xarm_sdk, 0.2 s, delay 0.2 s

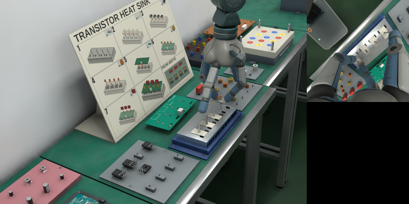R 409 190 82, -1 10 -99, 99 12 0, 18, tips 0 -18 158, 112 0 148, 0 19 158, -111 0 148. Camera -91 1048 659, 56 -65 -51, -78 -62 -6
arm.set_servo_cartesian([409.2, 190.3, 81.6, -179.9, -5.8, 96.6])
arm.set_gripper_position(97)
arm.move_thumb(0.0, -18.2, 157.5)
arm.move_index(111.9, 0.0, 147.9)
arm.move_middle(0.0, 19.0, 157.6)
arm.move_ring(-111.4, 0.0, 147.9)

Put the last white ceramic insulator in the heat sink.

arm.set_servo_cartesian([408.8, 190.1, 67.0, -179.9, -5.8, 96.5])
arm.set_gripper_position(18)
arm.move_thumb(0.0, -15.5, 156.5)
arm.move_index(112.1, 0.0, 147.3)
arm.move_middle(0.0, 14.9, 155.7)
arm.move_ring(-111.5, 0.0, 147.8)
